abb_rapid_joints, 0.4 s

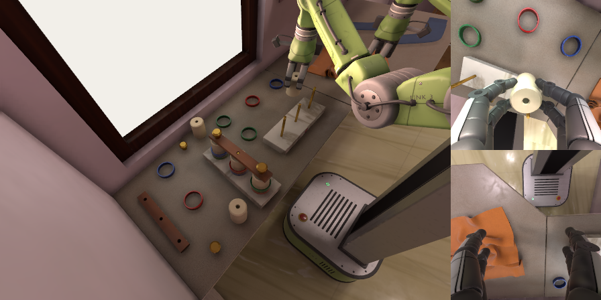R joints 2 -64 54 122 122 146 30, 232 -202 138, 0 0 -100, 0 100 0, 126, tips 18 -74 147, 18 74 147, -18 74 147, -18 -74 147. L joints -28 -30 67 76 120 148 -101, 386 35 136, 2 0 -100, 35 -94 1, 27, tips 19 22 146, 18 -21 146, -18 -22 145, -18 21 145. Torso joints 770. Base. Camera 111 602 603, 45 -37 -81, -72 -69 -9
T_ROB_R: MoveAbsJ [1.8,-63.9,53.6,121.9,121.6,145.9,29.8], vmax, fine, tool0;
T_ROB_R: g_MoveTo 126.1;
T_ROB_R: Set_thumb [18.4,-73.8,146.7];
T_ROB_R: Set_index [18.4,73.7,146.7];
T_ROB_R: Set_middle [-18.4,73.7,146.7];
T_ROB_R: Set_ring [-18.4,-73.7,146.7];
T_ROB_L: MoveAbsJ [-28.3,-29.8,67.3,75.9,119.7,147.7,-101.1], vmax, fine, tool0;
T_ROB_L: g_MoveTo 27.4;
T_ROB_L: Set_thumb [18.9,22.0,145.7];
T_ROB_L: Set_index [18.4,-21.5,145.5];
T_ROB_L: Set_middle [-18.4,-21.5,145.5];
T_ROB_L: Set_ring [-18.4,20.8,145.3];
Set_torso [770.4];
Set_base [0.0,0.0,0.0];

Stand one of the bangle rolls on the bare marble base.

T_ROB_R: MoveAbsJ [1.7,-62.8,52.2,122.4,121.5,145.9,29.8], vmax, fine, tool0;
T_ROB_L: MoveAbsJ [-37.1,-39.6,79.8,78.3,104.2,165.3,-78.3], vmax, fine, tool0;
T_ROB_L: g_MoveTo 12.7;
T_ROB_L: Set_thumb [18.2,6.1,139.7];
T_ROB_L: Set_index [18.4,0.3,136.6];
T_ROB_L: Set_middle [-18.4,1.4,136.5];
T_ROB_L: Set_ring [-18.4,-1.0,137.4];
Set_torso [772.9];
